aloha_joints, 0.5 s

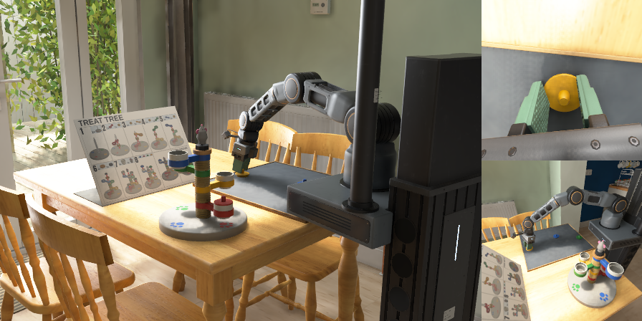R joints 5 71 52 10 45 144, 708 -30 42, 22 10 -97, 42 -91 0, 36. Torso joints 508. Base. Camera -903 1136 592, 78 -57 -25, -59 -81 0
[0.080, 1.243, 0.908, 0.170, 0.781, 2.518, 0.38, 0.508, 0.000, 0.000, 0.000]

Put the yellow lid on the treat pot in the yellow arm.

[0.080, 1.242, 0.923, 0.168, 0.760, 2.517, 0.06, 0.508, 0.000, 0.000, 0.000]
